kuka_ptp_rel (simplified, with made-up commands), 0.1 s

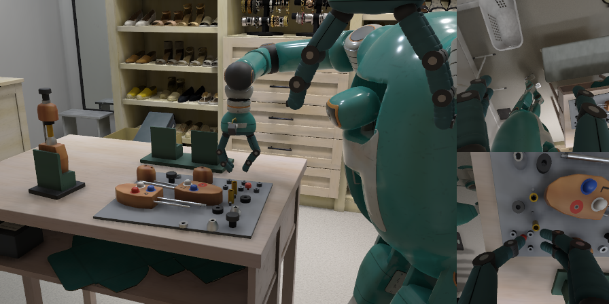R joints 68 66 -62 124 80 -88 87, 370 -202 86, 1 0 -100, 97 -25 1, 23, tips 0 -21 146, 12 19 147, -12 20 146. L joints 107 113 -67 111 -62 111 -7, 300 437 381, -1 0 -100, 82 -58 -1, 126, tips 0 75 145, 12 -74 147, -12 -74 147. Torso joints 475. Base. Camera 467 852 466, -6 -95 -31, -100 7 0

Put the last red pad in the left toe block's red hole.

R: PTP_REL {A1 -0.86, A2 0.38, A3 0.49, A4 0.82, A5 -0.33, A6 -0.10, A7 7.10}
R: GRIP(23.4)
